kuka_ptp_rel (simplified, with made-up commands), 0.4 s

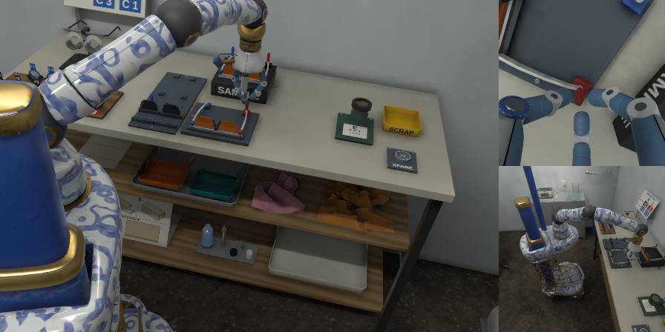R joints 68 61 36 56 -33 73 -14, 430 -486 75, -1 0 -100, 92 -39 -1, 20, tips 0 -20 146, 15 8 146, -15 8 146. Torso joints 519. Base. Camera -743 -221 798, 75 -19 -63, -18 -98 7

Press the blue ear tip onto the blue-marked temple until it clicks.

PTP_REL {A1 -1.11, A2 -6.27, A3 2.39, A4 13.92, A5 -0.64, A6 -5.35, A7 9.73}
GRIP(24.7)
SET_thumb({thumb_x 0.0, thumb_y 1.3, thumb_z 0.0})
